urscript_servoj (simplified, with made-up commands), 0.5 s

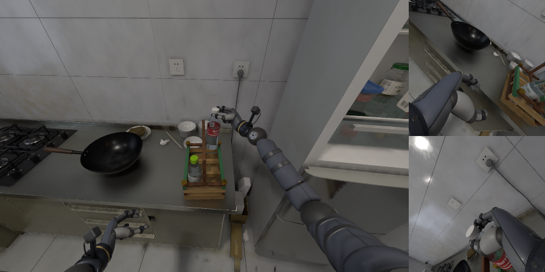R joints 35 28 -20 80 70 -19 57, 741 -204 351, 49 87 0, 87 -49 0, 21, tips 15 27 124, 24 64 125, 6 63 125, -10 43 56, -22 42 51. L joints -23 21 -7 128 19 -43 78, 427 152 133, 38 -77 -51, -81 -54 21, 57, tips 15 -11 125, 24 -82 126, 6 -83 126, -10 -40 66, -22 -39 59. Torso joints 797. Base. Head -13 39. Camera 135 -19 720, 76 -17 -63, -22 -98 0
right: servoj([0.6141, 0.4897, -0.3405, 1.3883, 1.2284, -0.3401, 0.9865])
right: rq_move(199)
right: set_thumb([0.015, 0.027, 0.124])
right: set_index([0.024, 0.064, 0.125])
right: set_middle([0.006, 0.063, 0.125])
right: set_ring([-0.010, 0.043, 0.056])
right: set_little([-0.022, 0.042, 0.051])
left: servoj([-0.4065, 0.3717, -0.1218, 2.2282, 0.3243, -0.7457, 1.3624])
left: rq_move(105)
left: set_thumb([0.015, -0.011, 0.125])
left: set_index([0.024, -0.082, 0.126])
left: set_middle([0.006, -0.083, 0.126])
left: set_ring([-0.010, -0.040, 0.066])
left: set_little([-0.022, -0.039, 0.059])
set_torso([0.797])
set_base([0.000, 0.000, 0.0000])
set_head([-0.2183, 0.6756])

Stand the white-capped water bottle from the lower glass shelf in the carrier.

right: servoj([0.5904, 0.5019, -0.3586, 1.3683, 1.3441, -0.3004, 0.8754])
right: rq_move(238)
right: set_thumb([0.019, 0.048, 0.117])
right: set_index([0.022, 0.053, 0.122])
right: set_middle([0.006, 0.054, 0.121])
right: set_little([-0.021, 0.041, 0.051])
left: servoj([-0.4084, 0.3721, -0.1212, 2.2292, 0.3244, -0.7444, 1.3622])
left: rq_move(104)
left: set_thumb([0.015, -0.010, 0.125])
left: set_index([0.024, -0.083, 0.126])
left: set_little([-0.021, -0.039, 0.059])
set_base([0.000, 0.000, 0.0001])
set_head([-0.2172, 0.6746])
